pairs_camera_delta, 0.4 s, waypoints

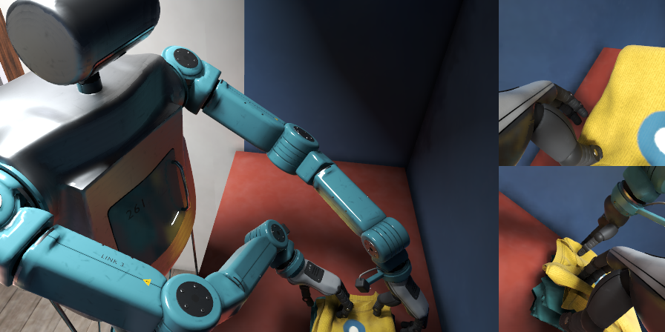R 170 311 896, 18 81 55, 90 9 -42, 53, tips 16 11 123, 21 80 125, 4 79 125. L 309 334 870, -17 71 69, -86 -45 25, 46, tips 14 -14 124, 21 -77 125, 4 -74 125. Base. Camera 886, 1 -78 -63

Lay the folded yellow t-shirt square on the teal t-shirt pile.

R: position x=-2 y=-1 z=+1 rotation rx=+0.0 ry=+0.0 rz=+0.1 grip=-3 thumb thumb_x=+0 thumb_y=+3 thumb_z=+1 index index_x=+0 index_y=-1 index_z=+0 | L: position x=+2 y=+1 z=-1 grip=+1 thumb thumb_x=+1 thumb_y=+0 thumb_z=+1 index index_x=+0 index_y=-1 index_z=+0 middle middle_x=+0 middle_y=-2 middle_z=+0 | base forward=+0 left=+0 turn_left=+0.0
